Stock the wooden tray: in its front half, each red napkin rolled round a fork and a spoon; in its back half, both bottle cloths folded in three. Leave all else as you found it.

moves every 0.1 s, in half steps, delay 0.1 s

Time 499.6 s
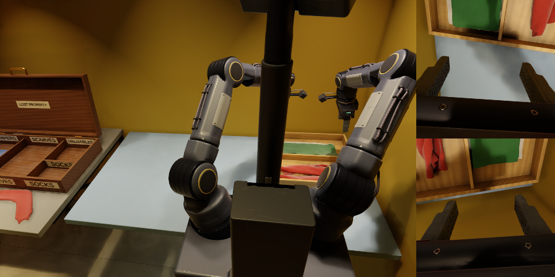C534 R637657496520597517515480597079e623568415 L570657508504598520483520404090e510575451

R476452455499500502500 L478452456498500499500
R477456453497500501506 L476456455497500501506
R478458451497500503500 L476458450
R476460450 L477460449
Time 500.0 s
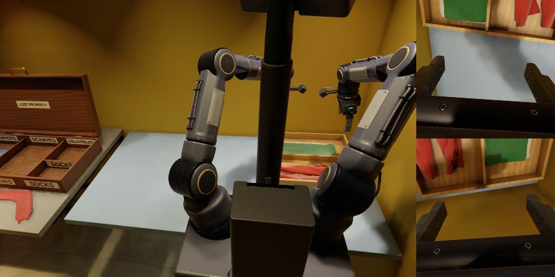C534 R632648486518597516515481597102e621561405 L565648498503598518482519403102e503566445

R475462448 L477464449498500499500
R477466449 L477468449
R481476459499500502500 L479474458
R485484471499500502503 L485482471499500502503
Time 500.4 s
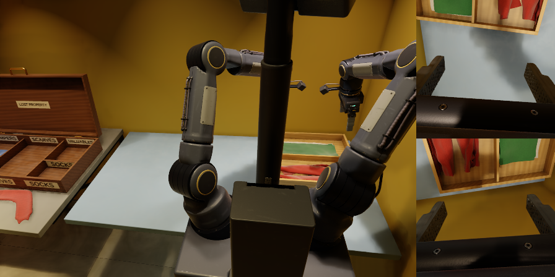C534 R628640475517597516515482597102e618555394 L560640487504598518482518403102e496559437

R493492485 L492492486
L498498495
hold
hold
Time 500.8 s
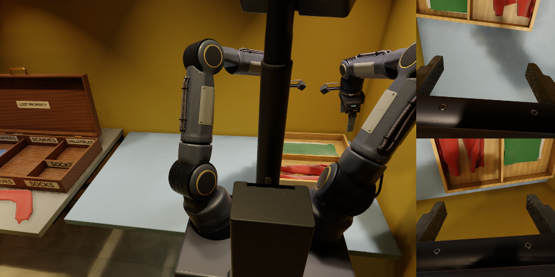C534 R626639473517597515515482597105e617554390 L559639485503598517482518403105e494557435

hold
hold
hold
hold
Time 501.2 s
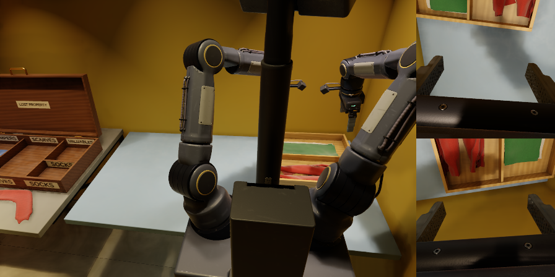C534 R626639473517597515515482597105e617554390 L559639485503598517482518403105e494557435

hold
hold
hold
hold
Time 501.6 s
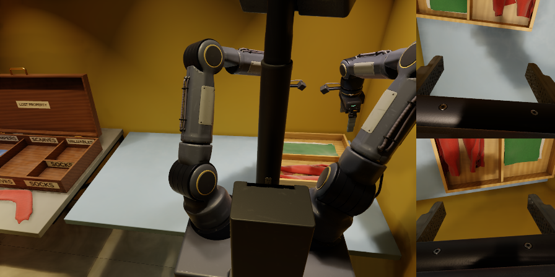C534 R626639473517597515515482597105e617554390 L559639485503598517482518403105e494557435

done
